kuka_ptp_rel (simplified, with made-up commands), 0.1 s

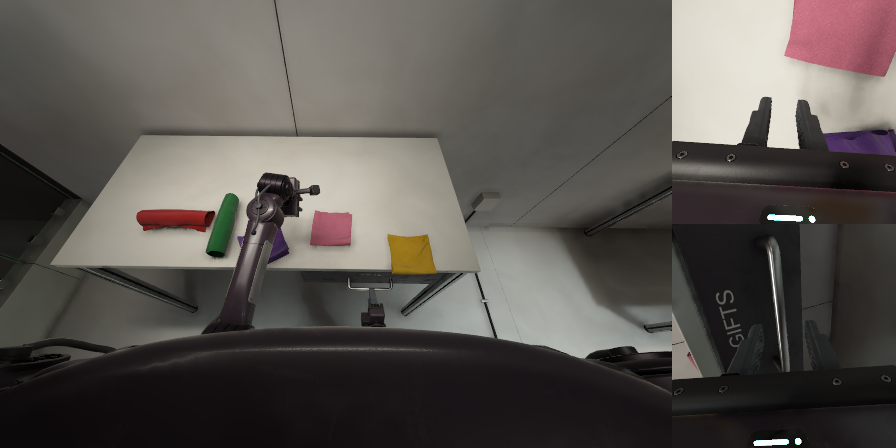R joints -10 13 -64 55 57 3 -46, 340 -129 787, 89 -1 -45, -45 0 -89, 42. L joints 11 -4 -7 89 -5 -75 -80, 591 125 1011, 42 -12 -90, -91 0 -42, 25. Torso joints 944. Base. Head 0 58. Camera 123 0 1641, 53 0 -85, 0 -100 0

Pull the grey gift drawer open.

R: PTP_REL {A1 0.91, A2 -0.57, A3 0.41, A4 -1.39, A5 -0.78, A6 0.23, A7 0.43}
